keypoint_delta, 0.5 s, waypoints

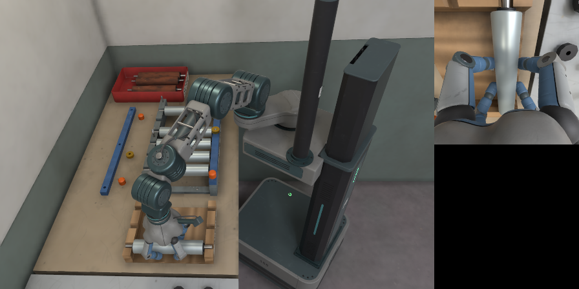R -185 890 481, 0 100 0, -74 0 -68, 54, tips 0 -37 156, 36 0 156, 0 36 156, -37 0 157. Base. Camera 933, -4 71 71, 100 5 0

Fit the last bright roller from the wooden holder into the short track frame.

R500417504488499490510499511t500522491i465500483m500465483r535500483 B500500500
